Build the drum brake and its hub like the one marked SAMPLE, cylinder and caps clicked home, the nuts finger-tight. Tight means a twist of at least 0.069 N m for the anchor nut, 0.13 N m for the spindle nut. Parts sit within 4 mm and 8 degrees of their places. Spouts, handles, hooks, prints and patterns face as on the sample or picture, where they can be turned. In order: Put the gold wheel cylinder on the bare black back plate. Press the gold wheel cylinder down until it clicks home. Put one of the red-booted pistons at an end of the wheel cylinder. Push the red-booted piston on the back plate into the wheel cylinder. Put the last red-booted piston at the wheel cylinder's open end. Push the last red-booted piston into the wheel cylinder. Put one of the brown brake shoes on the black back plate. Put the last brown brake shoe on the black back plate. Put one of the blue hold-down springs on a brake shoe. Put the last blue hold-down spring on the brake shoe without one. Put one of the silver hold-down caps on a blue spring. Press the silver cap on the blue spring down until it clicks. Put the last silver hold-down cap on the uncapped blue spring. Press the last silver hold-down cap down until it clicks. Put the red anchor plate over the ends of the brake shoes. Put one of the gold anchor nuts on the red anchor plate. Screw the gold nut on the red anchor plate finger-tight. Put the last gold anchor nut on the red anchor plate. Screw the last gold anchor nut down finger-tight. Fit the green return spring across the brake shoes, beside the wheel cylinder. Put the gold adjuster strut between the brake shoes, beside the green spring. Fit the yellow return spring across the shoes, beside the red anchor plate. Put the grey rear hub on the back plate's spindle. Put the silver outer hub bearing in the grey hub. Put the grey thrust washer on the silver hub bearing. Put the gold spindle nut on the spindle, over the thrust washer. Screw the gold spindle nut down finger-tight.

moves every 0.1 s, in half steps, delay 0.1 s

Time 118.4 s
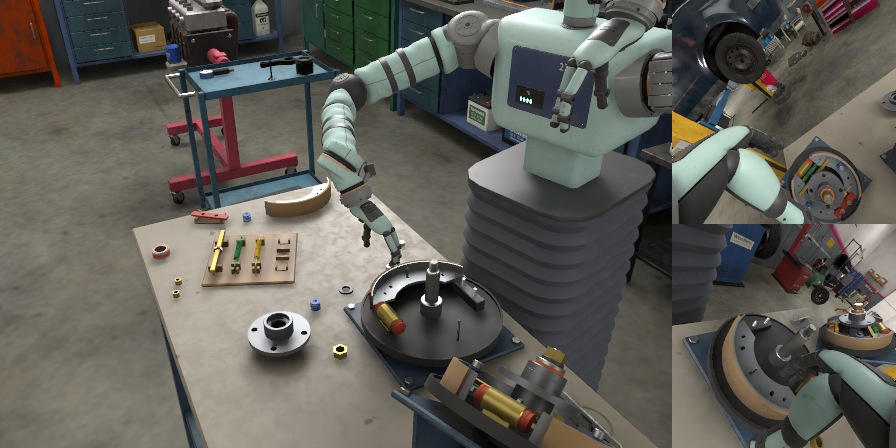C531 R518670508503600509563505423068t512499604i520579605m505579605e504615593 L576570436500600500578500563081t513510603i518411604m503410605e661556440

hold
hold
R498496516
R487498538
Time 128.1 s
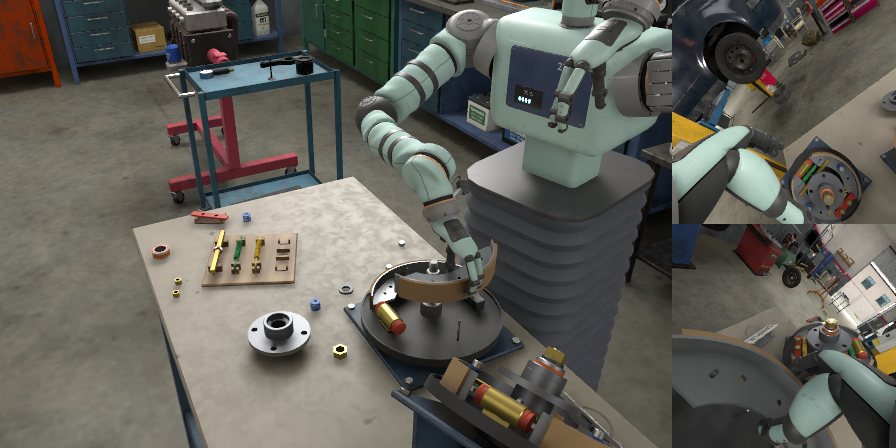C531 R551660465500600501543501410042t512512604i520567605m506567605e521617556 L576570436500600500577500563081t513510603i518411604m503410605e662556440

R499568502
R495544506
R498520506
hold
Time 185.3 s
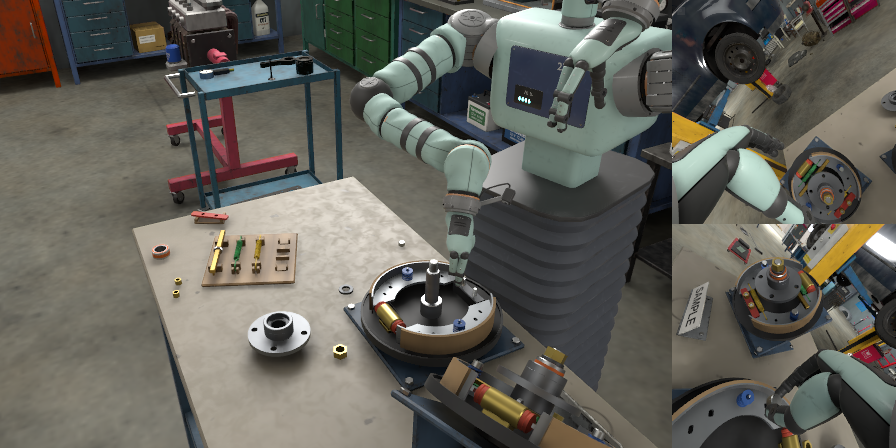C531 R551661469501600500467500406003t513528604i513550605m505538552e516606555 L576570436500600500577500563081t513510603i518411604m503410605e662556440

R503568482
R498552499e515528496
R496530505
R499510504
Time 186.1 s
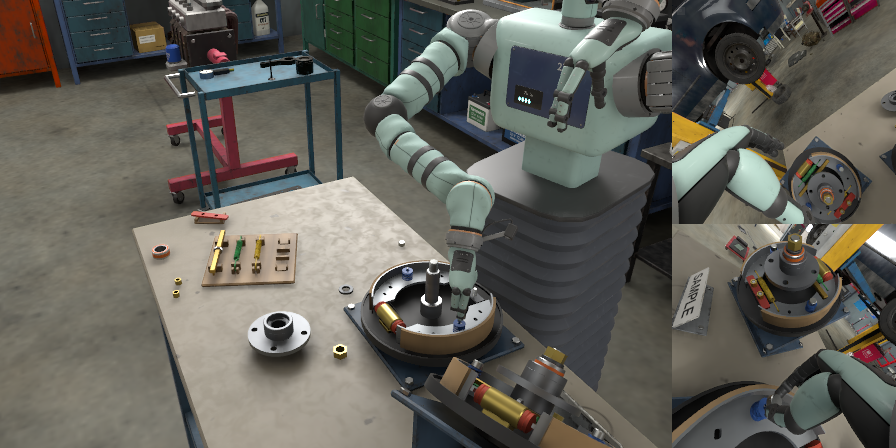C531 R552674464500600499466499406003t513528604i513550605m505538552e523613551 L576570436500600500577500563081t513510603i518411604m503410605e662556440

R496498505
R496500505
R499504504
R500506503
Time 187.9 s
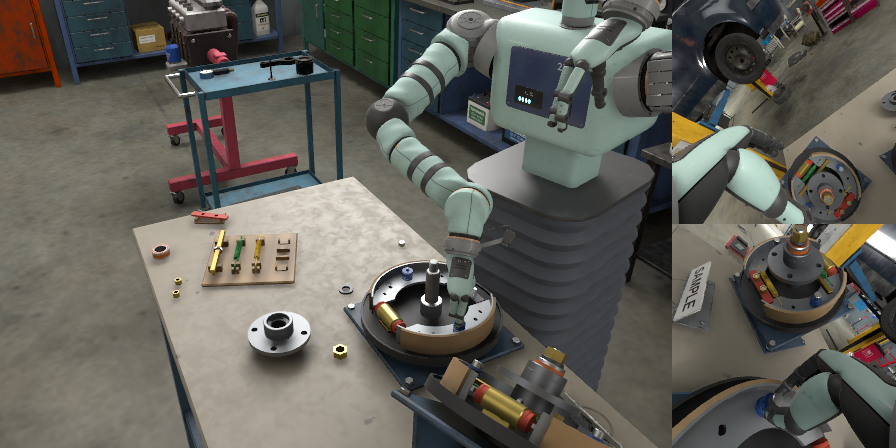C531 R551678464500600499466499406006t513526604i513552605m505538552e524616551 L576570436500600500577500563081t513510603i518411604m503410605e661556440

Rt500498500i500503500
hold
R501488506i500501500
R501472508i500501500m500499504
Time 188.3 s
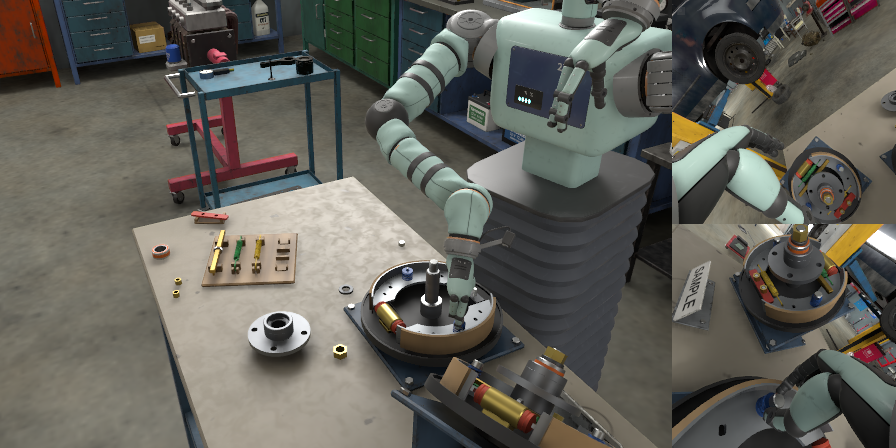C531 R551678464500600499466499406009t513524604i513555605m505538552e524616551 L576570436500600500577500563081t513510603i518411604m503410605e661556440

R504470515t500499500i500501500m500498506
R507484528m500498506
R505496526t500498500i500501500m500500504
R504500515m500500502
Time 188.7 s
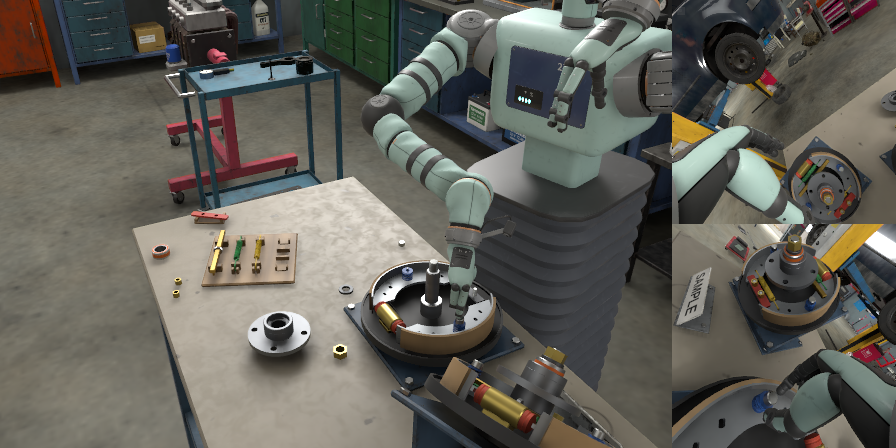C531 R552674468500600499466499406009t513523604i513556605m505536558e521614553 L576570436500600500577500563081t513510603i518411604m503410605e661556440

Rm500500502
Rm500500502
hold
hold
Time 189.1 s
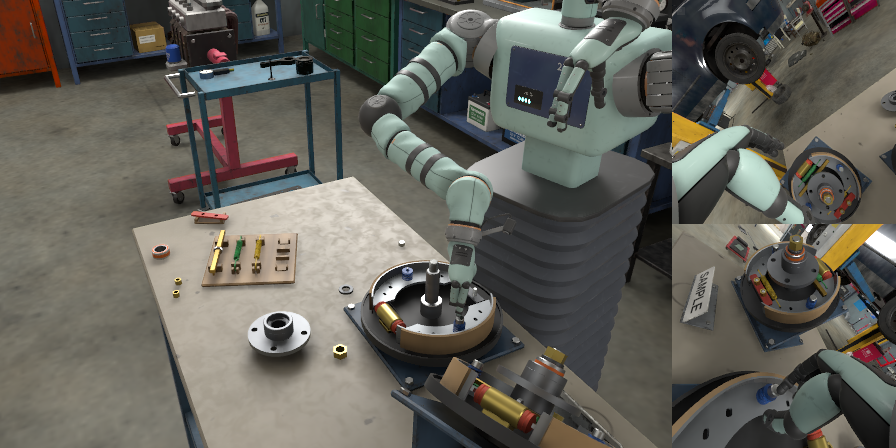C531 R552674469500600499466499406011t513522604i513557605m506535561e521615554 L576570436500600500577500563081t513510603i518411604m503410605e662556440

R502498501t500500501m500501501
R502500501
R500504503
R500506503
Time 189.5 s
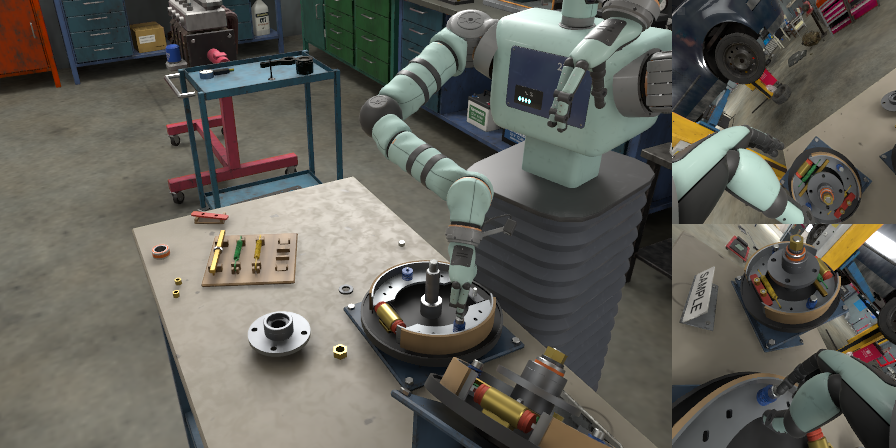C531 R552675469500600499466499406012t512522605i513556605m506536562e521615554 L576570436500600500577500563081t513510603i518411604m503410605e661556440

R501510506
R501514506i499501501
R499518504
R499522504
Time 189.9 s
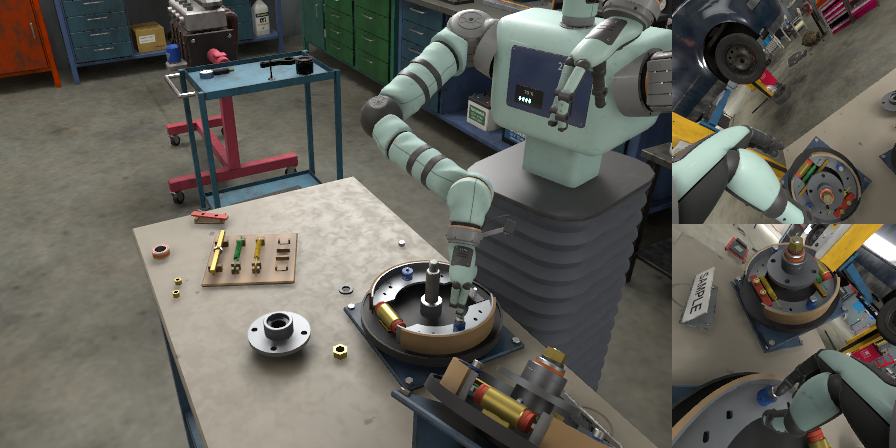C531 R552675469500600498466498406011t512522605i513556605m506536562e521615554 L577569436500600500577500563081t513510603i518411604m503410605e661556440

R500526507
R500528507i499503502
R500532507
Ri499504502
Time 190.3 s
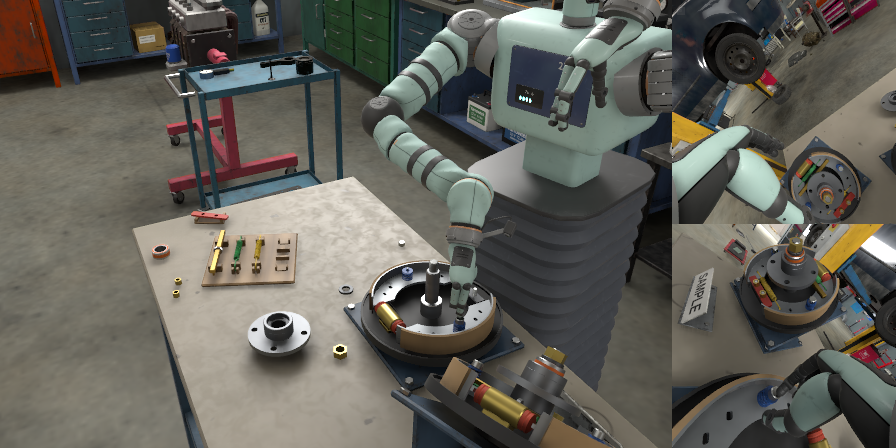C531 R552675468500600496466497406011t512522605i513554605m506536562e522616554 L577569436500600500577500563081t513510603i518411604m503410605e661556440

R497498500500500500500i499505502
Ri500505501
R497502498
Ri500501500
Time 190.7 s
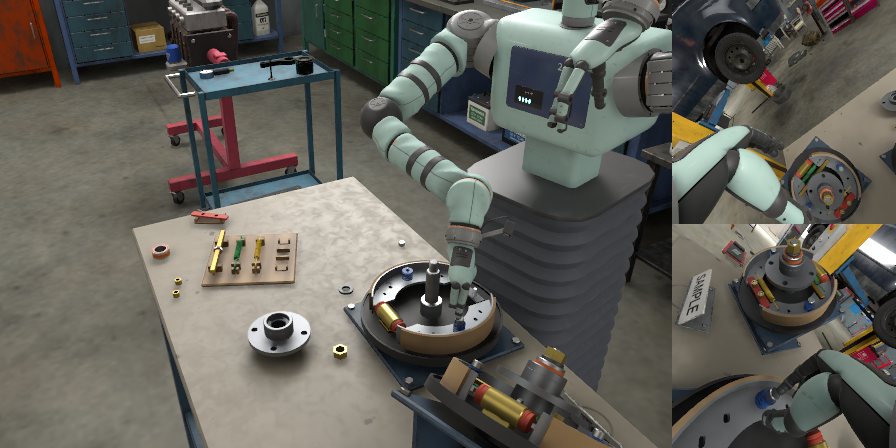C531 R552675468500600495466495406012t512522605i512557606m506537562e521616554 L576570436500600500577500563081t513510603i518411604m503410605e661556440

Ri500502500
hold
R502498504t500499500i500502500
R501482506t500497500i500504500
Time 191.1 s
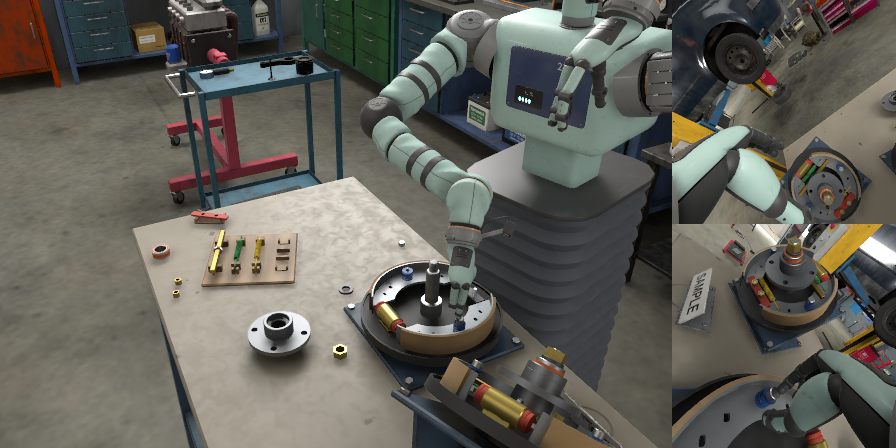C531 R552675468500600496466496406013t512522605i512558606m506537562e521616554 L576569436500600500577500563081t513510603i518411604m503410605e662556440

R500466513501496498500
R498466546501484498500i500501500
R499474582500472500500
R506482602502466501500 L500496507
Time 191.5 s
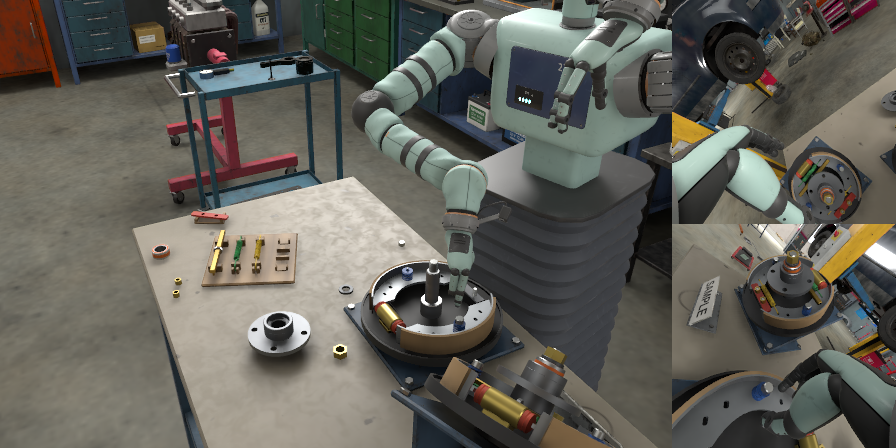C531 R552669474500600496474497404017t512519605i513561606m506537562e517613558 L576570435500600501577500563081t513510603i518411604m503410605e661556440

R513490610503464500500i500499500e452478574
R518498610503464500500e458480576
R520502610503464500500e466484579
R516502609503462500500
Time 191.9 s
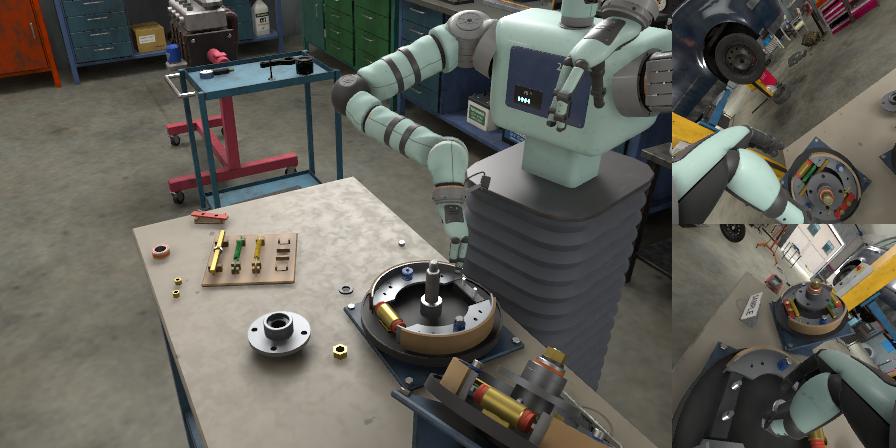C531 R554668498500600497500497400016t512519605i513560606m506537562e506610575 L576570436500600500578500563081t513510603i518411604m503410605e662556440

R506504609503462500500
R492508608503462500500
R478510606503462500500
R465512604503462500500
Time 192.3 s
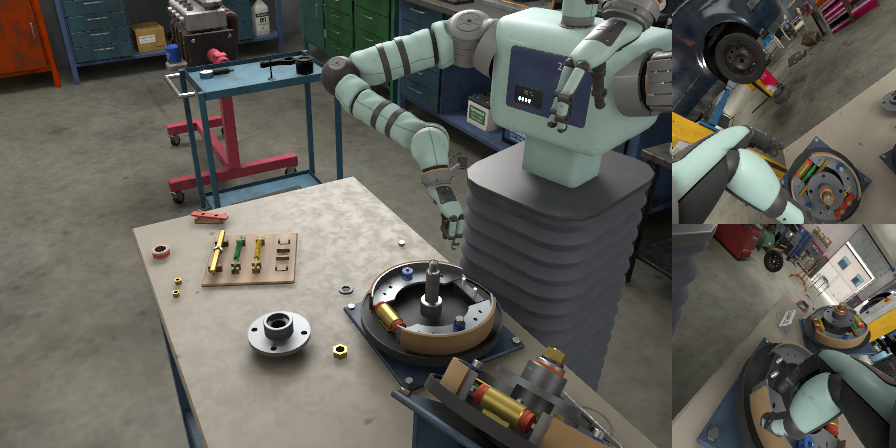C531 R554670521500600498528498404016t512519605i513560606m506537562e501605594 L576570436500600500578500563081t513510603i518411604m503410605e662556440

R455514601503462500500
R448518596504462498500e497404545
R450520590503464500500e500396507
R458520576500470500500
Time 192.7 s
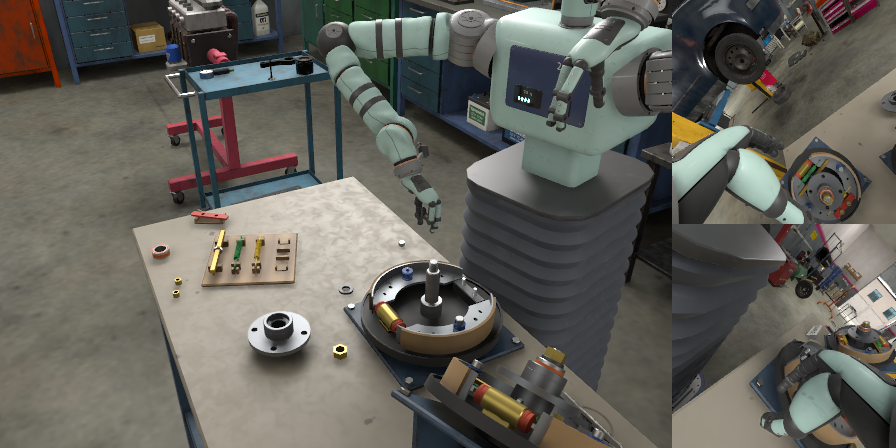C531 R544674542501600500554499416016t512519605i513560606m506537562e499589610 L576570436500600500577500563081t513510603i518411604m503410605e662556440

R465520564502476501500
R466522559503480502500e505434429
R471536558503480502500e501488468
R484554558503480500500e495532494
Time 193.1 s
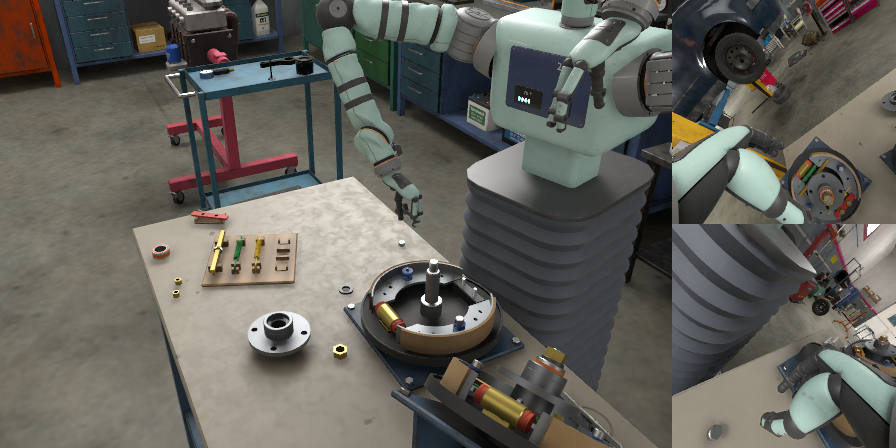C531 R536679556501600499568499427016t512519605i513560606m506537562e500572601 L576570436500600500577500563081t513510603i518411604m503410605e661556440

R493554540502486501500
R498540516
R500522503
hold
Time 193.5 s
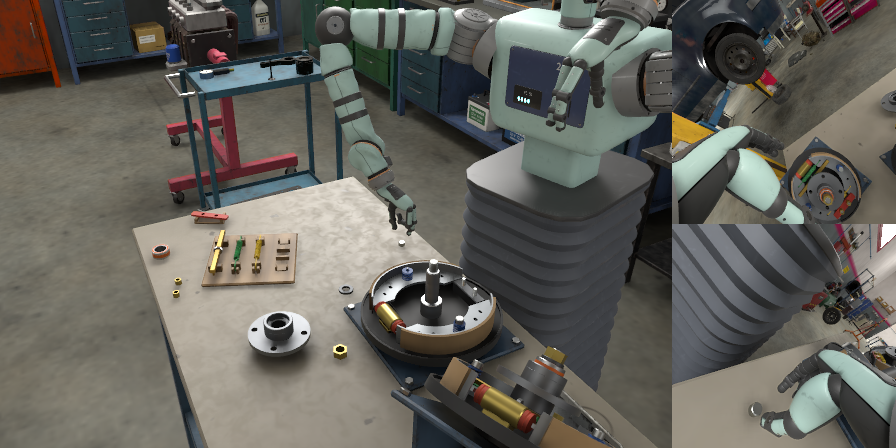C531 R534690562500600500574500432016t512519605i513560606m506537562e499579601 L576569436500600500577500563081t513510603i518411604m503410605e661556440

hold
hold
R502508504500502500500
R501520506500504500500
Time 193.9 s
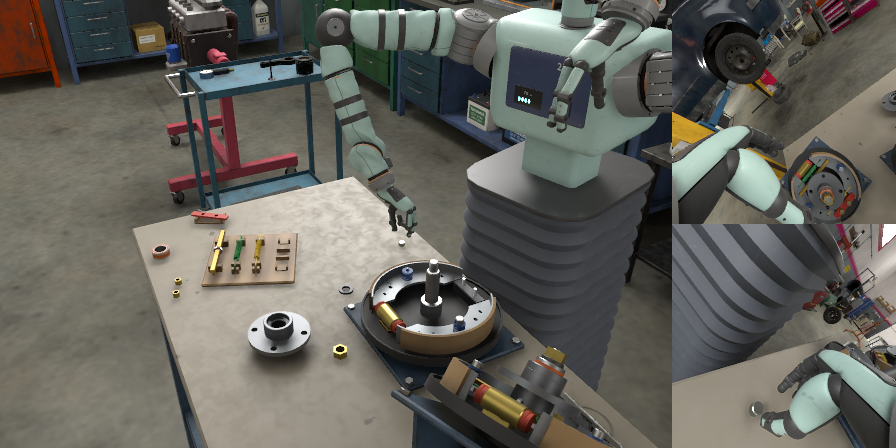C531 R535690562500600501574500432016t512519605i513560606m506537562e499580601 L576570436500600500577500563081t513510603i518411604m503410605e661556440

R501526506
R502526504
R502522501
R502518501
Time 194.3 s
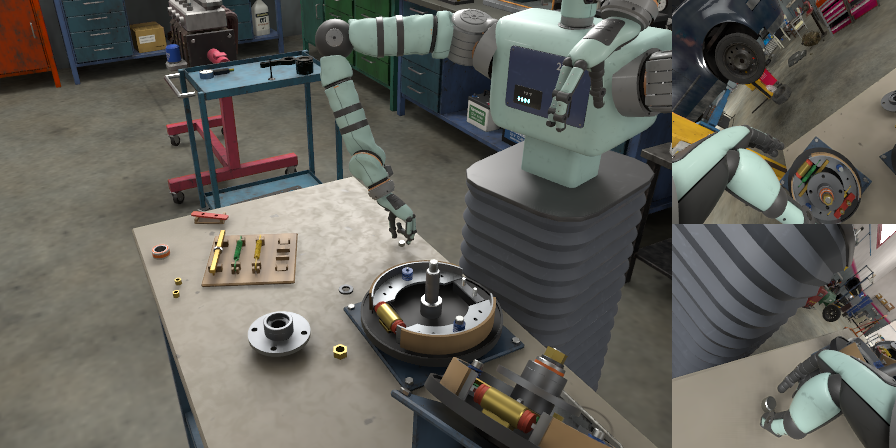C531 R535696563500600501572500431016t512519605i513560606m506537562e498586602 L576570436500600500577500563081t513510603i518411604m503410605e661556440

R502510501
hold
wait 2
Rt500504500i500496500
Rt500506500i500494500
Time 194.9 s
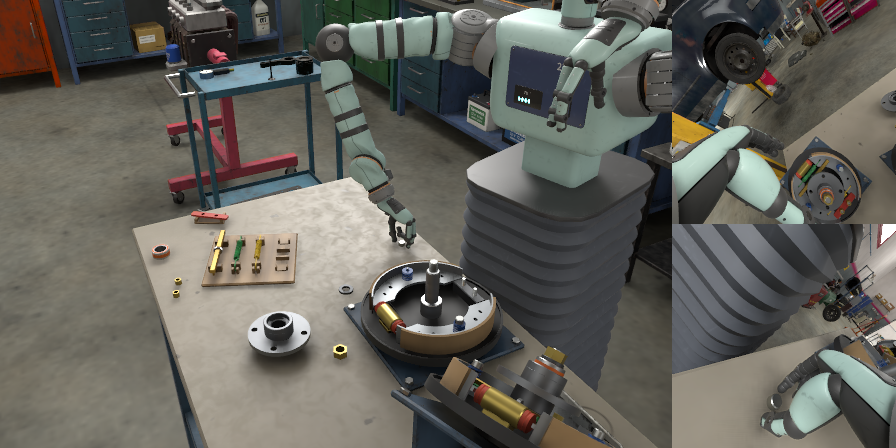C531 R535698563500600501572500431016t512519605i513560606m506537562e498589602 L576570436500600500577500563081t513510603i518411604m503410605e661556440

Rt500506500i500493500
Rt500505500i500493500
Rt500505500i501493500
Rt500505500i501492500
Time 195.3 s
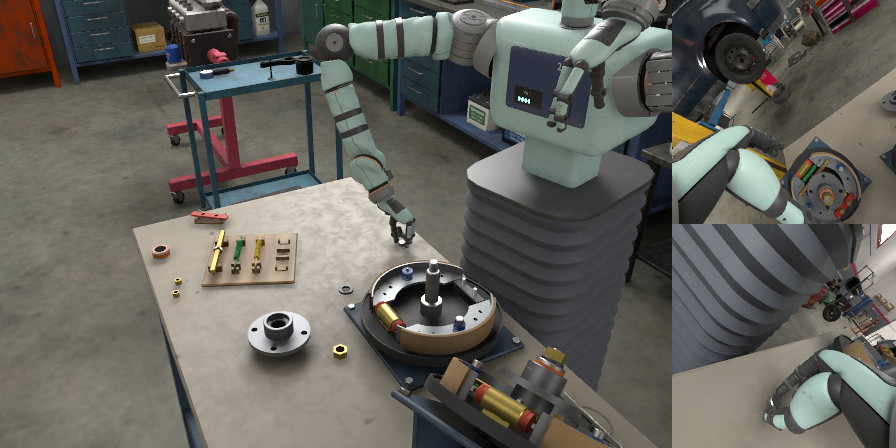C531 R535698563500600501572500431007t512525605i513554606m506537562e498589602 L576570436500600500577500563081t513510603i518411604m503410605e661556440

Rt501502499i501495499
Rt501507497i502491496m500500499
Rt501513495i502486494m500500497
Rt502517494i503485494
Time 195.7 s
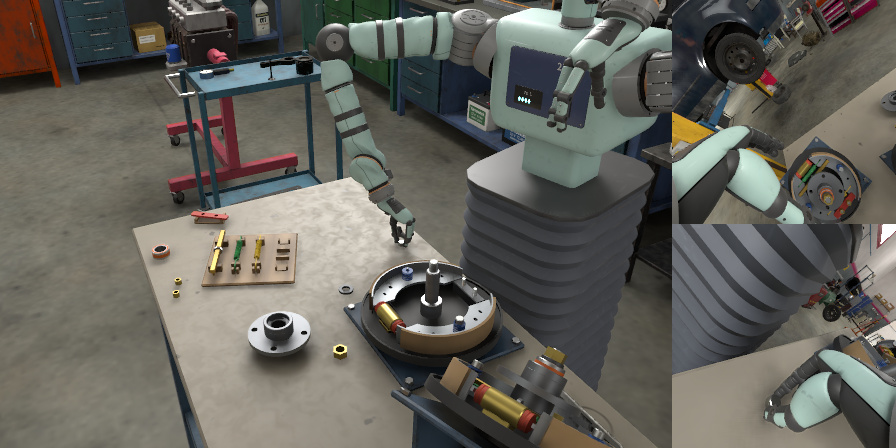C531 R535698563500600501572500431004t513526605i513550606m506537562e498589602 L576570436500600500577500563081t513510603i518411604m503410605e661556440

Rt501512497i501490497m500500497
Rt501508498i501494498m500500497
hold
Rm500500497
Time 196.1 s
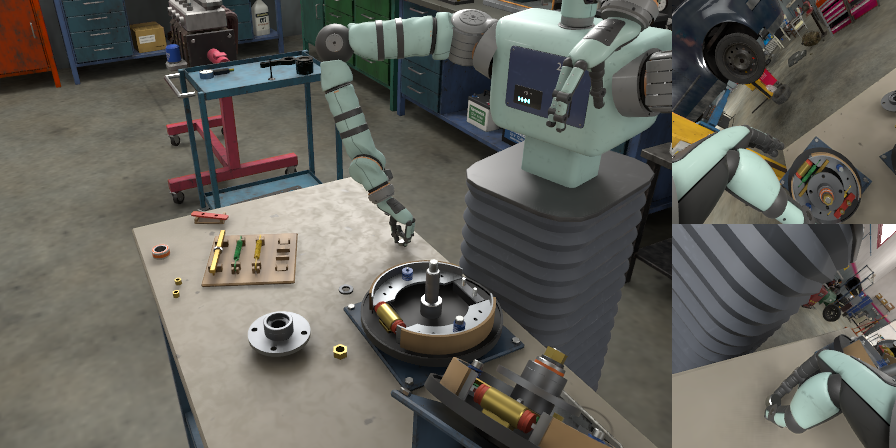C531 R535698563500600501572500431004t512527604i513550606m506537558e498589602 L576570436500600500577500563081t513510603i518411604m503410605e661556440

Ri501493498
Rm500500498
hold
R502490501
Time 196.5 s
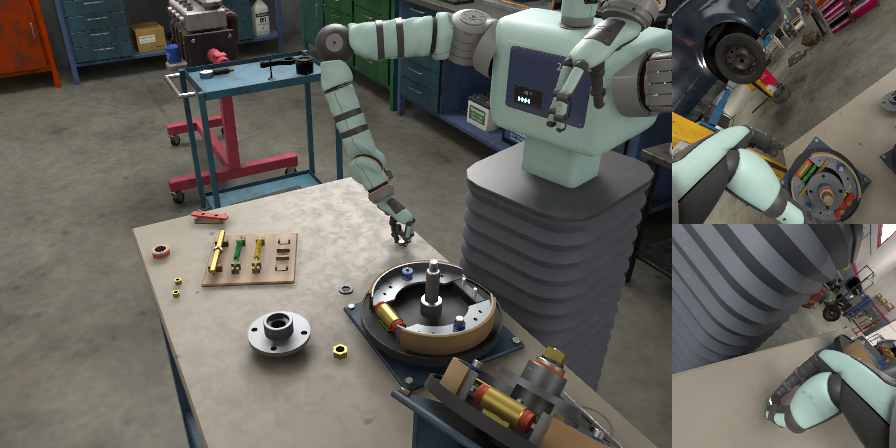C531 R535698563500600501573500431004t512527604i513550606m506537555e498589602 L576570436500600500577500563081t513510603i518411604m503410605e661556440

R501472498
R500456483
R499444457500498500500
R499440434500496500500
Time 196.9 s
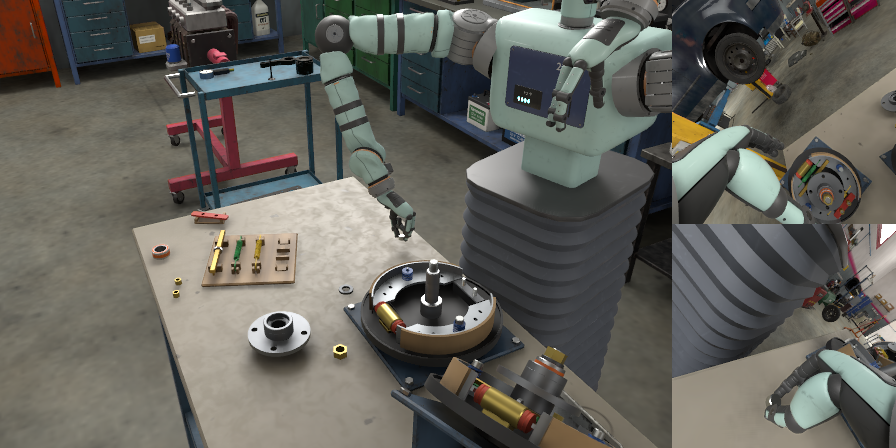C531 R534692560500600500573500431004t512527604i513550606m506537555e498584601 L576570436500600500577500563081t513510603i518411604m503410605e661556440

R498444419501494498500
R497448410500492500500
R498450409500492500500
R498454409500494500500
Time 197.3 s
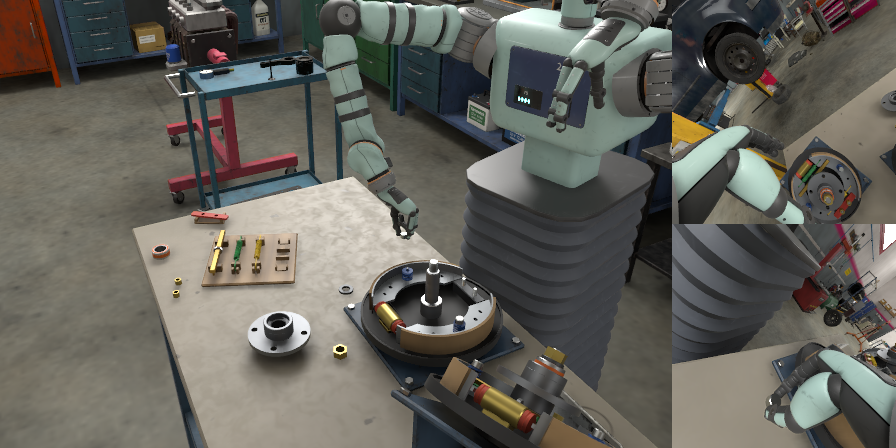C531 R534680541500600501576500435004t512527604i513550606m506537555e502571583 L576570436500600500577500563081t513510603i518411604m503410605e661556440

R497456410500494500500
R497458408500494500500t502508498i501492498m500501499
R496462405498492499500i501493498e542486434
R497478410497494500500t502509497i501491497e527506453
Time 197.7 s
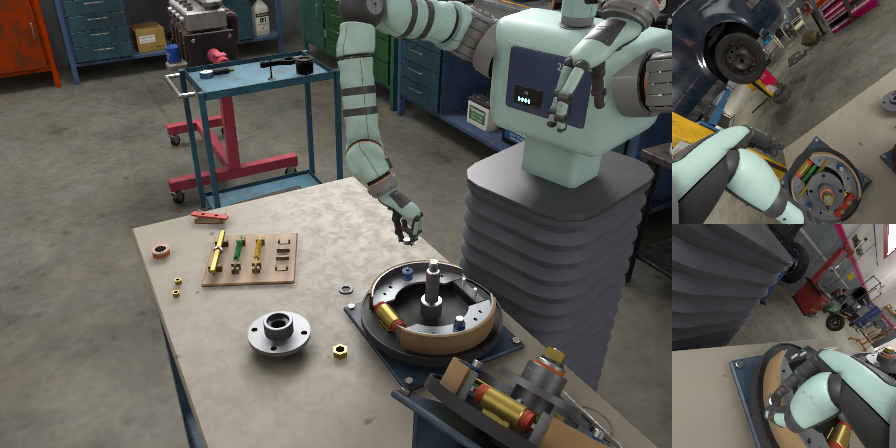C531 R533671521501600502579501439004t513527604i513550606m506537554e512561564 L576570436500600500577500563081t513510603i518411604m503410605e662556440

R497498423499494502500t501511497i501489497e516528462
R498514449t501512496i502488496m500500499e502540477
R498524479t501513496i502487495e490540497
R498522499t501515495i502485494
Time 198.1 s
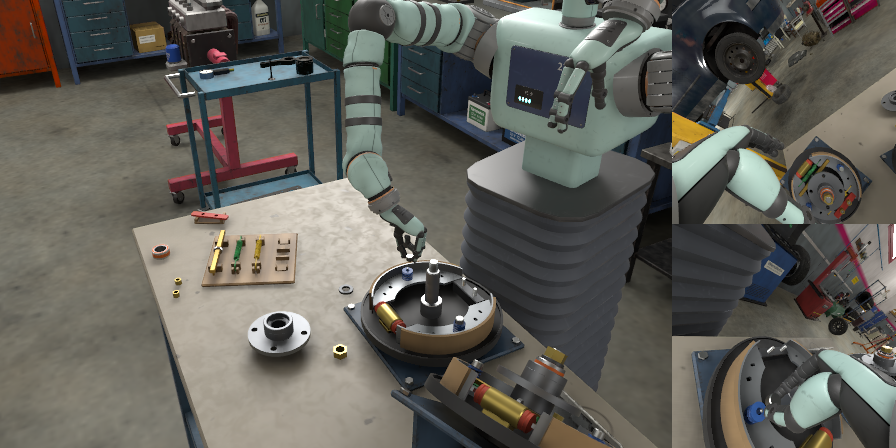C531 R533672506500600502582501442004t514527604i513550606m506538553e516565555 L576570436500600500577500563081t513510603i518411604m503410605e662556440

R501510506t501513496i502487495
R501500506t500509498i501492498
Rt500507498i501494498
hold
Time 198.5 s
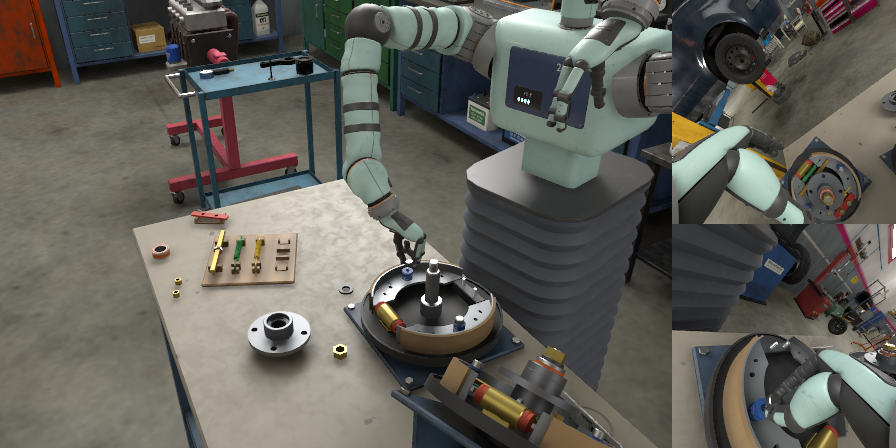C531 R532674506500600501581501442004t513527605i513550606m506538553e515569555 L576570436500600500577500563081t513510603i518411604m503410605e662556440

R499498502502500501500m500500501
R495498504503500502500
R495500504503500502500e500502500
R498502503e497508500
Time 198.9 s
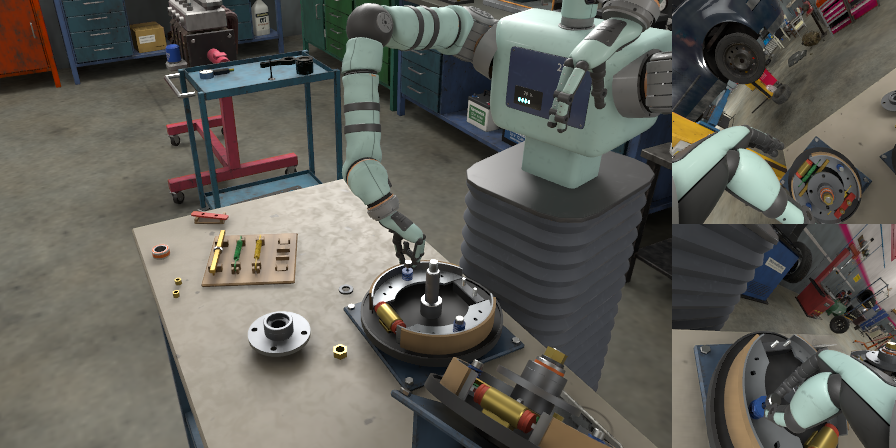C531 R532675506499600503581503442004t513527604i513551606m506538554e516569555 L576570436500600500577500563081t513510603i518411604m503410605e661556440

R499506504e497510500
R502508504e492518504
R500508503e493518502
R500506503e495512504
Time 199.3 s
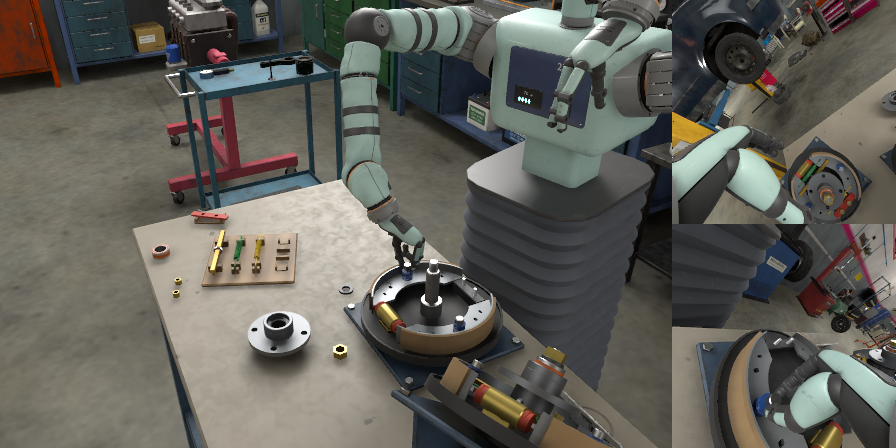C531 R532677506499600504581503442004t513527604i513551606m506538554e514571556 L576570436500600500577500563081t513510603i518411604m503410605e662556440

R500504503e496510502
R500502503e496510502
Rt501508497i502491497
Rt501510497i502489497m500500499
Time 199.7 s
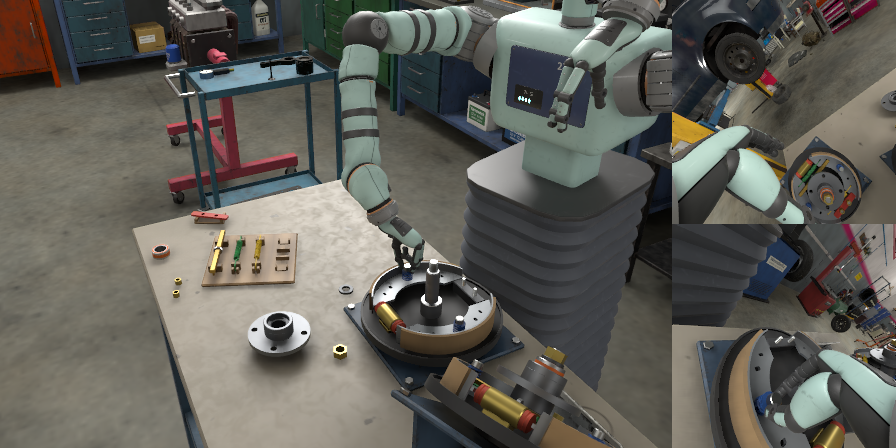C531 R532677506499600503581503442004t513527604i513550605m506538554e514573556 L576570436500600500577500563081t513510603i518411604m503410605e662556440

Rt501511496i502488496
Rt501506498i501494498
Rt500500501i500501500m500500501
Rt500499500m500500501
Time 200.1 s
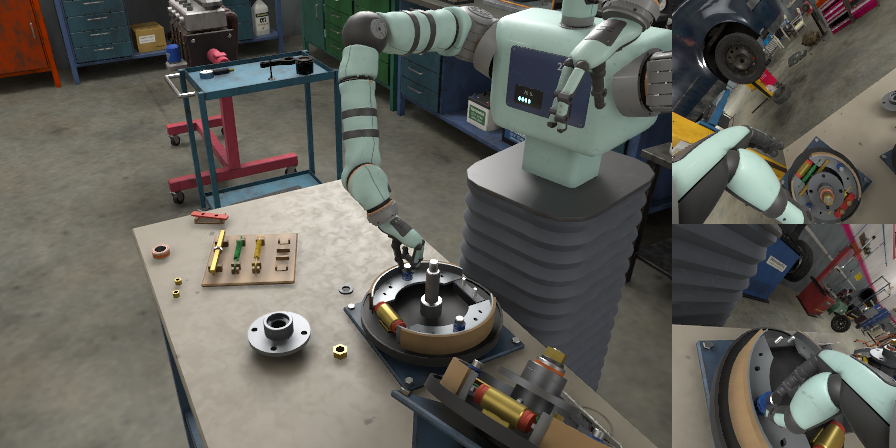C531 R532677506499600503581503442004t513527604i514550605m506538553e513573556 L576570436500600500577500563081t513510603i518411604m503410605e662556440

Rt500498500i499502500
Rt500498500i499502500
Rt500497500i499503500
Rt500497500i500505500
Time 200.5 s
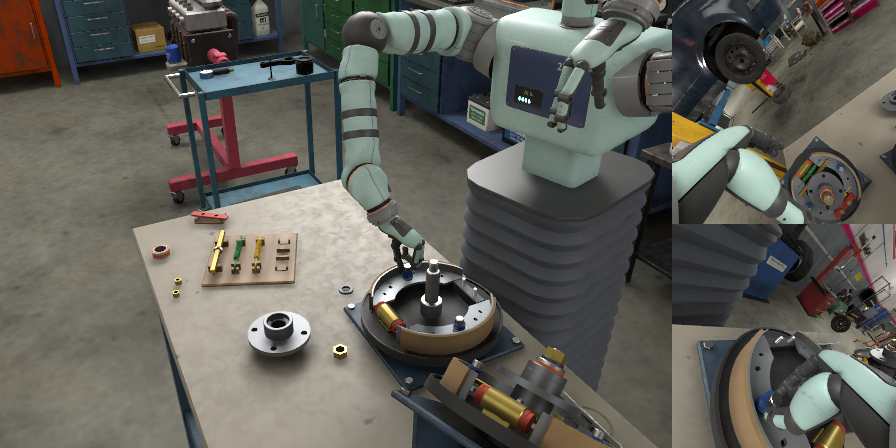C531 R532678506499600503581503442007t513525604i513552605m506538554e513573556 L576570436500600500577500563081t513510603i518411604m503410605e662556440

Rt500498500
Ri500504500
Ri500502500m500500501
R500488503m500499504
